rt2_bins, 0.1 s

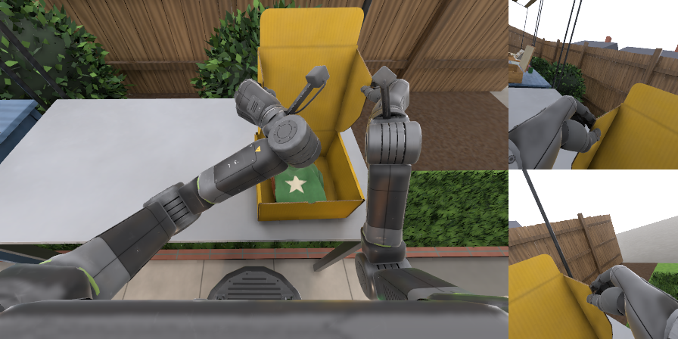R 510 -270 335, 87 22 -45, 37 -89 28, 1, tips 17 50 124, 21 67 128, 2 66 128, -12 74 122, -27 77 110. L 513 -22 334, 87 -20 -45, -36 -89 -28, 4, tips 17 -43 122, 19 -59 126, 6 -64 127, -12 -74 121, -28 -76 110. Base. Head 0 54. Camera 72 -2 631, 57 0 -82, 0 -100 0

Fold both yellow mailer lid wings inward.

0 126 127 127 128 125 128 255 128 128 128 128 128 128 128 128 128 128 128 128 128 128 128 126 127 126 128 125 128 255 128 128 128 128 128 128 128 128 128 128 128 128 128 128 128 128 128 128 128 128
